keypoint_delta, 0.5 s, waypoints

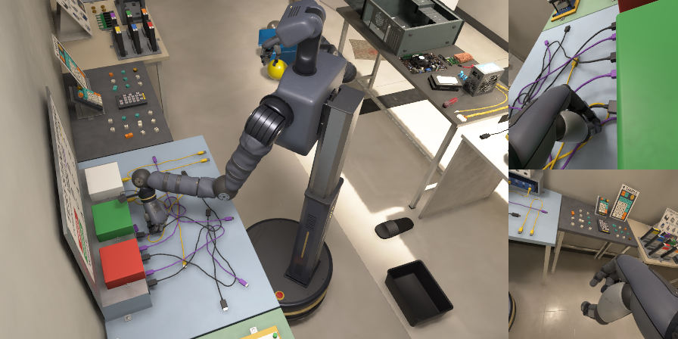R 129 1129 1697, -1 98 -20, -100 0 7, 16, tips 15 25 125, 15 69 126, 7 43 74, -10 40 66, -22 39 60. L -323 1406 943, -21 97 -8, -75 -11 65, 0, tips 15 -42 125, 17 -51 125, 6 -44 72, -10 -40 64, -21 -39 58. Base. Camera 1423, 4 74 67, 100 -5 0

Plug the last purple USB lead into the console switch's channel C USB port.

R500500500496500501505500500t499501499i500500500m500500500r500499499l500500499 L505491514496499504503500497t502485494i502514495m500500494r500500494l501500496
